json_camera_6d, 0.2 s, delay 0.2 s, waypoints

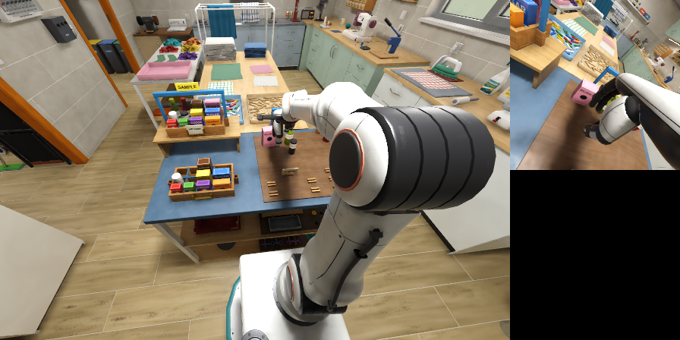R 109 -155 825, 0 60 80, 1 -80 60, 44, tips 21 34 177, 33 99 178, 9 100 178, -14 57 94, -30 56 85. Base. Camera 686, 0 -65 -76
{"arm": {"position": [0.109, -0.155, 0.825], "rotation": [-1.000, -0.009, 0.003, 0.009, -0.799, 0.601], "gripper": 0.044, "thumb": [0.021, 0.034, 0.177], "index": [0.033, 0.099, 0.178], "middle": [0.009, 0.100, 0.178], "ring": [-0.014, 0.057, 0.094], "little": [-0.030, 0.056, 0.085]}, "base": [0.000, 0.000, 0.000]}

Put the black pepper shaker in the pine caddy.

{"arm": {"position": [0.184, -0.176, 0.856], "rotation": [-0.995, 0.074, -0.063, -0.097, -0.801, 0.591], "gripper": 0.045, "thumb": [0.021, 0.033, 0.177], "index": [0.033, 0.099, 0.178], "middle": [0.009, 0.098, 0.178], "ring": [-0.014, 0.057, 0.094], "little": [-0.030, 0.056, 0.085]}, "base": [0.000, 0.000, 0.000]}
